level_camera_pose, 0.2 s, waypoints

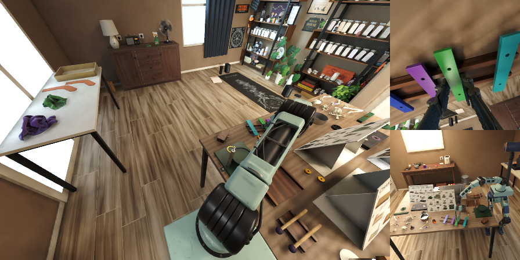R 526 661 694, -6 86 50, -99 1 -12, 27. Base. Camera 1494, 0 71 70, 100 0 0
R632665424494586550401501488027 B500500500

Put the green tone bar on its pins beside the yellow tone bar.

R632661422494587550401501487000
